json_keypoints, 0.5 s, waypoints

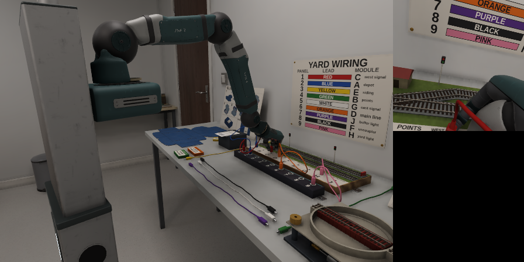R 713 -14 57, 32 36 -88, 82 -56 7, 1, tips 16 36 124, 16 58 125, 7 45 62. Base. Camera -174 -684 417, 56 79 -24, 81 -59 -4
{"arm": {"points": [674.2, -56.9, 162.2, 704.0, -8.4, 56.0, 721.0, -20.0, 57.5], "thumb": [15.8, 36.1, 123.8], "index": [15.9, 58.2, 124.9], "middle": [6.9, 45.3, 62.5]}, "base": [0.0, 0.0, 0.000]}

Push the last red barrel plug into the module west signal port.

{"arm": {"points": [672.0, -56.0, 154.1, 703.2, -8.7, 47.8, 719.8, -19.7, 49.7], "thumb": [16.7, 50.0, 119.9], "index": [17.8, 45.2, 120.9], "middle": [6.9, 44.8, 63.0]}}
